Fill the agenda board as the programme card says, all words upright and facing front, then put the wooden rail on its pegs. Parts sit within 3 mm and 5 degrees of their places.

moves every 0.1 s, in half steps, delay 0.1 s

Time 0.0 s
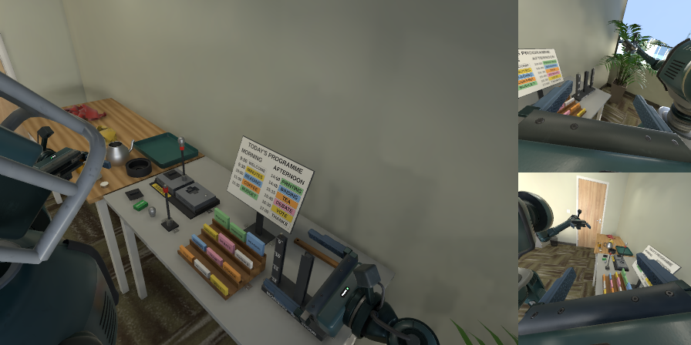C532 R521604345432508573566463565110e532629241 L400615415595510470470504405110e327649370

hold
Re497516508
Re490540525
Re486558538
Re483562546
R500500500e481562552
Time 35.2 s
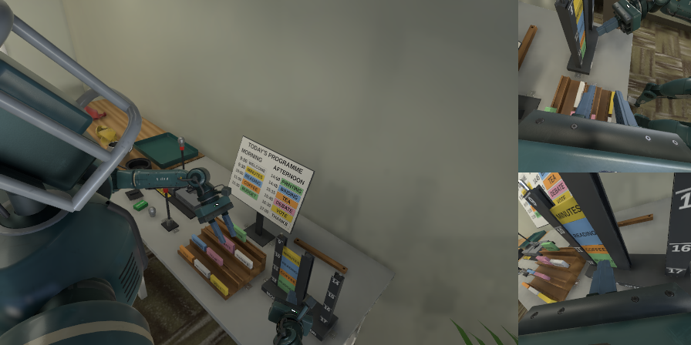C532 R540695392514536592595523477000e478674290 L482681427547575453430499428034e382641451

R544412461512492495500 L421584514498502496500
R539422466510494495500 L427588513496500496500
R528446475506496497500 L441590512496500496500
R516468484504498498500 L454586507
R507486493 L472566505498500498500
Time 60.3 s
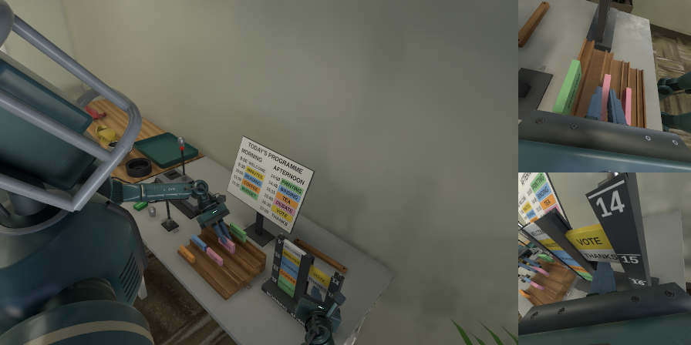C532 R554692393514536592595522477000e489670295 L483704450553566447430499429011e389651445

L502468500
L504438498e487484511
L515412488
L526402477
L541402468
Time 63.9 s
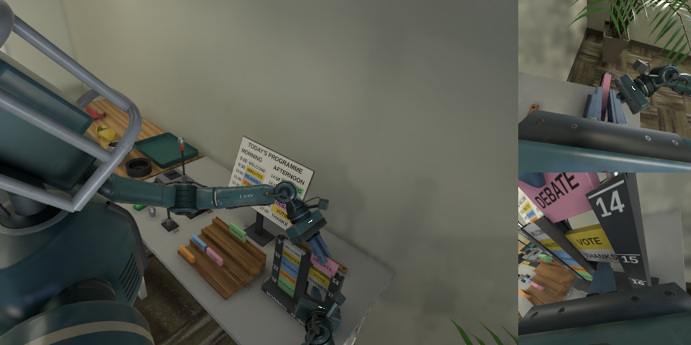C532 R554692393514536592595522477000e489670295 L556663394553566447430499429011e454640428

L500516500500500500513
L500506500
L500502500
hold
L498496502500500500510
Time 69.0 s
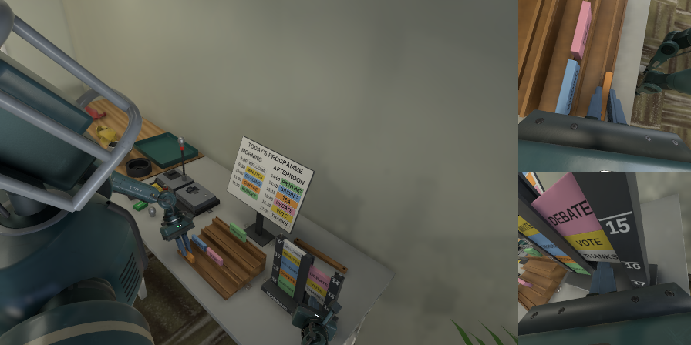C532 R554703393516540590594523473000e487670298 L446718446534588466430499429011e366631450

L514440495
L535420484
L558416476
L575420470
L581426466
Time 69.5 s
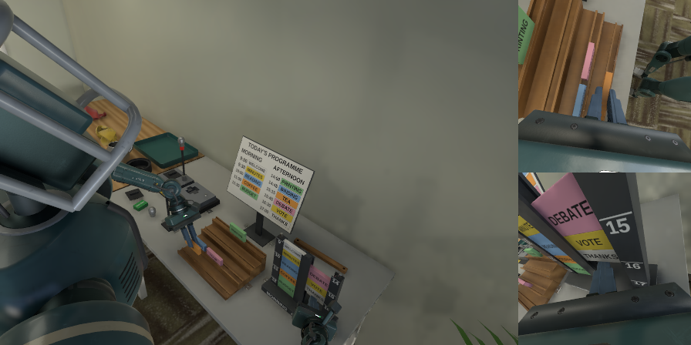C532 R554703393516540590594523473000e487670298 L455701443534588466430499429011e367625454

L585432463
L589436463
L590440461
L592442460
L592444458
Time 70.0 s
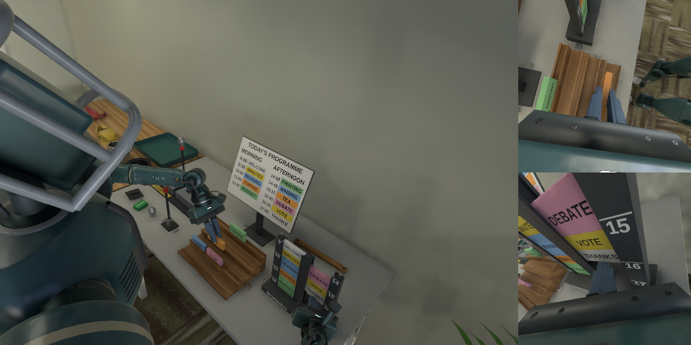C532 R554703393516540590594523473000e487670298 L478685433534588466430499429011e382637454

L594448458
L592452458
L592452456
L594454454e610508475
L594456452
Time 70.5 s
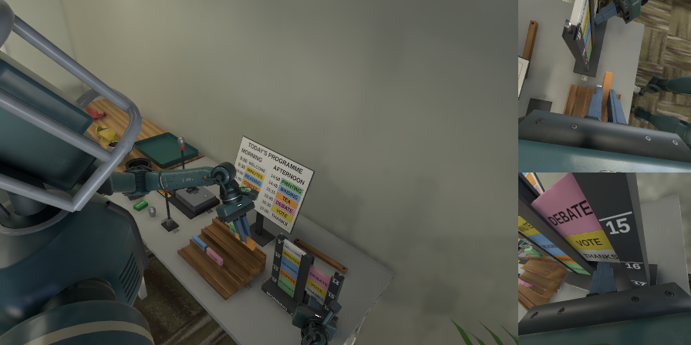C532 R554703393516540590594523473000e487670298 L505671420534588466430499429011e416644450

L595458450
L595462450
L597464448
L595468446
L593472444
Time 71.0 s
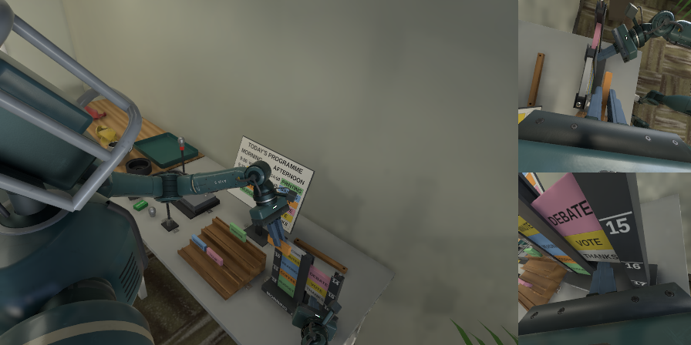C532 R554703393516540590594523473000e487670298 L528662408533588466430499429011e439640442

L594476440
L588484441
L577490444
L554496458e543482451
L532500475
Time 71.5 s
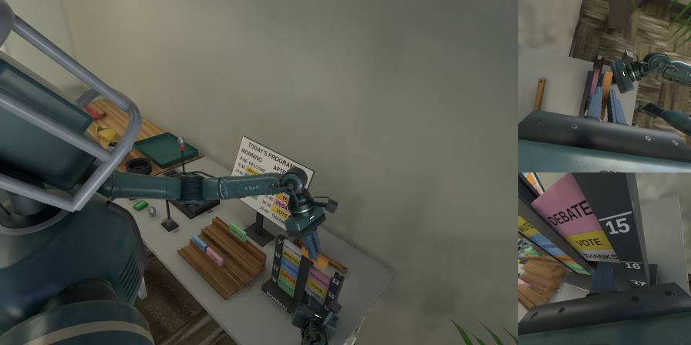C532 R554703393516540590594523473000e487670298 L550657393533588466430499429011e460630428

L513502489
hold
hold
hold
hold
L513506513
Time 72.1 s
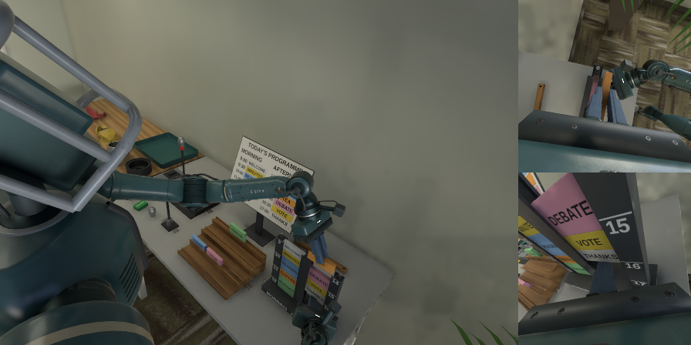C532 R554703393516540590594523473000e487670298 L552657391534588466430500429011e463629423

L523512524
L520518522
L511522509
L502528502
L500532500
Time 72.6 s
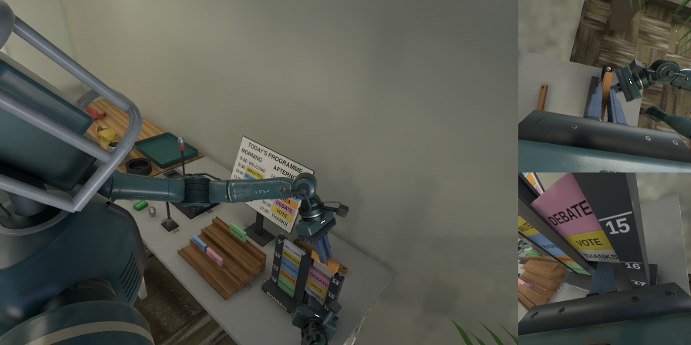C532 R554703393516540590594523473000e487670298 L556661394534588466430499429011e465628422

L500534502
L500536502
L500528500
L500516500500500500513
L500506500
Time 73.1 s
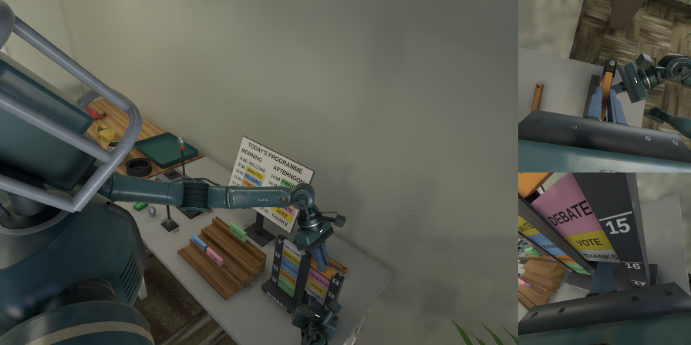C532 R554703393516540590594523473000e487670298 L556669394534588466430499429012e463631421

hold
hold
L498494500500500500510
L493470507
R502504500 L484442516
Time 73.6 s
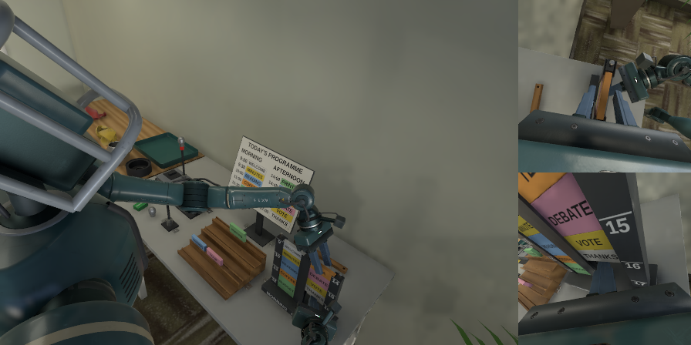C532 R554703393516540590594523473000e487670298 L556669394534588466430499429034e463631421

R500520500498502500500 L463428528
R500534502496502502500 L440432540
R498536502496502502500 L419456554498500500500e442522562
R500526500496502502500 L408484560
R500516498 L402506560498500500500
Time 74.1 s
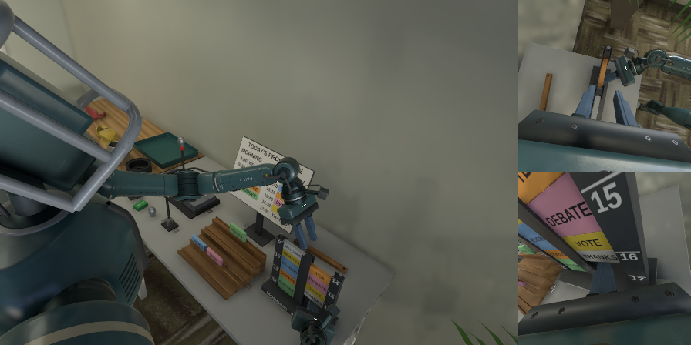C532 R554709393516542589593524472000e488670299 L542654404534587466430500429034e456631433

R500506500 L401518558
L403528558
L405534558
L407538556
L409542555e396522527
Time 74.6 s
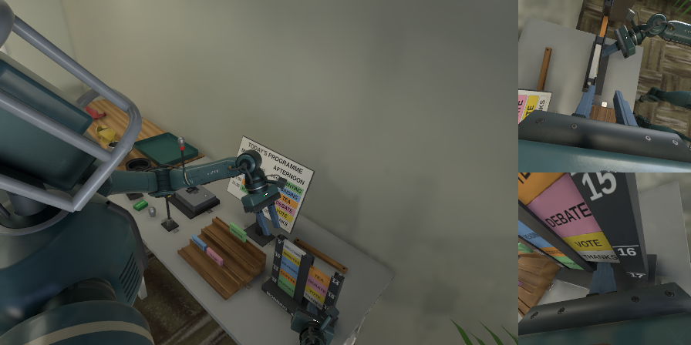C532 R554711393516543589593524471000e488670300 L515661421535587465430499429034e427640449

L409546555
L411550553
L411552551498500500500
L411554551
L415556551
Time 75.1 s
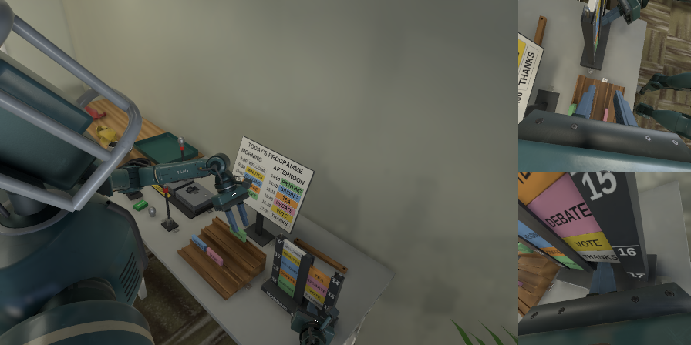C532 R554711393516543589593524471000e488669300 L493672434535587464430499429034e404642453

L417558551
L415560551500500500500
L415562551
L418566549
L424568546e445480490
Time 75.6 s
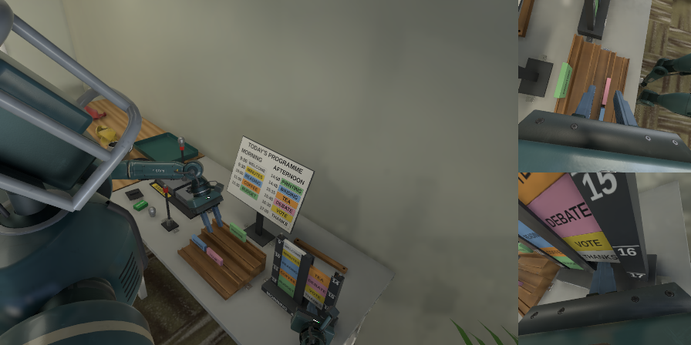C532 R554711393516543589593524471000e488669300 L471687447535586464430499429034e380635454

L432570541500500500500
L439568534
L460552522
L481534512500500500500
L494516505
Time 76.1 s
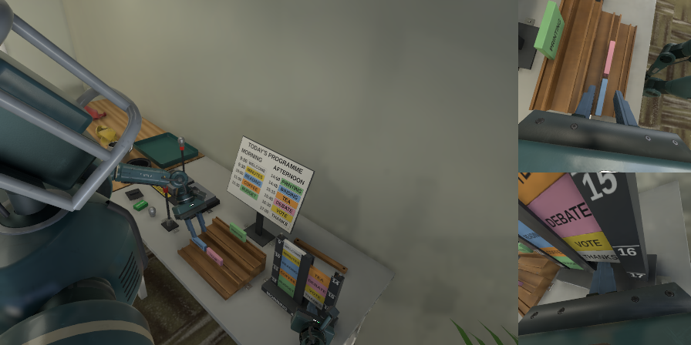C532 R554711393516543589593524471000e488669300 L457703456536586464430499429034e370632452

hold
hold
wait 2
L502524500
L502546502498500498500
L502550500
